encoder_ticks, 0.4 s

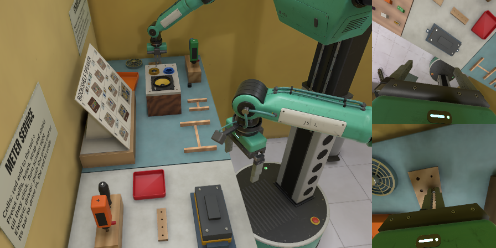R joints 16 57 -44 30 94 -51 -112, 348 -793 33, 0 0 -100, -93 36 0, 8. L joints 54 52 -64 105 68 -91 48, 550 289 333, 0 0 -100, 0 -100 0, 110. Torso joints 929. Base. Camera 938 737 963, -34 -68 -65, -89 46 -1
2236,2700,1546,2395,3113,1468,768,8,2657,2638,1316,3245,2823,1007,2595,110,929,0,0,2048

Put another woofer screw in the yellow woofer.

2161,2864,1512,2656,3148,1479,909,0,2657,2638,1317,3245,2824,1007,2594,110,929,0,0,2048
